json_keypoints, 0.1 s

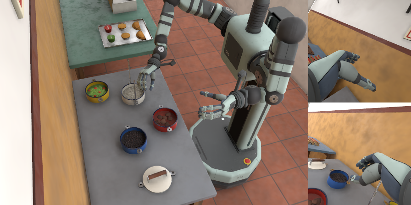R 556 24 196, 23 68 -69, 77 31 56, 30, tips 13 19 104, 18 60 105, 3 62 105, -10 62 102. L 458 362 440, 90 -44 1, -43 -88 -21, 81, tips 13 10 103, 18 -89 104, 3 -89 105, -11 -90 102. Base. Camera 793 920 1158, -19 -63 -75, -96 28 0
{"right": {"points": [528.5, -58.0, 279.1, 536.6, 16.4, 182.1, 575.0, 31.6, 209.6], "thumb": [12.8, 19.3, 104.1], "index": [17.6, 60.4, 105.2], "middle": [3.4, 62.5, 105.1], "ring": [-10.4, 62.3, 102.3]}, "left": {"points": [350.1, 414.8, 438.8, 436.2, 317.7, 429.2, 479.4, 406.1, 450.3], "thumb": [12.6, 10.3, 103.3], "index": [17.8, -89.0, 104.3], "middle": [3.4, -89.5, 105.3], "ring": [-10.6, -90.1, 102.1]}, "base": [0.0, 0.0, 0.000]}

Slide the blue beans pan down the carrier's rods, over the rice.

{"right": {"points": [541.3, -7.8, 259.9, 554.3, 52.1, 153.6, 592.2, 72.7, 182.5], "thumb": [12.1, 17.0, 104.5], "index": [17.6, 62.0, 105.6], "middle": [3.4, 61.6, 105.2], "ring": [-10.4, 62.1, 102.3]}, "left": {"points": [350.2, 415.2, 438.6, 436.2, 318.1, 429.1, 479.5, 406.4, 450.2]}}
